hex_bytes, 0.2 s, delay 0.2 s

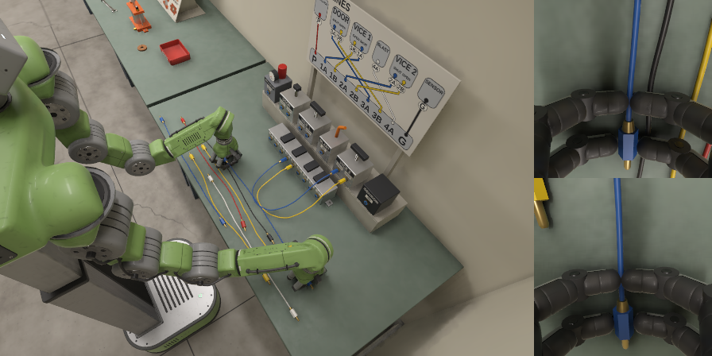R 145 1051 280, 1 100 0, 86 -1 51, 0, tips 19 -9 131, 18 7 131, -18 15 130, -18 -15 130. L -140 1051 742, 0 100 0, -80 0 -60, 0, tips 19 12 130, 18 -4 131, -18 -11 131, -18 19 128. Base. Camera 1049, 2 84 54, 100 -2 0

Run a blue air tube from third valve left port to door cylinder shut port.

800800800800800800FF580089877880072E72B80072C7398008E0739800800800800800800FFA80079879F80088C76980088476F80076E782800800800
